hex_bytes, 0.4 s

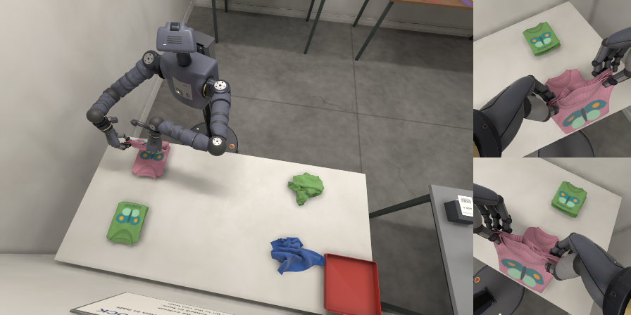R -599 1078 590, 38 86 33, -5 38 -92, 6, tips 16 38 124, 21 58 125, 4 59 125, -13 54 122, -27 56 109. L -467 1079 570, -28 86 42, 19 -38 91, 5, tips 15 -37 125, 21 -57 126, 4 -58 125, -13 -50 122, -28 -52 109. Base. Camera 1298, 0 91 42, 100 -1 0

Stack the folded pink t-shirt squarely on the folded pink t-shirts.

7C49C885A956827875FFF8008008008008008008008008008008008008008008007B663586A69582279DFFF800800800800800800800800800800800800800800800800800800
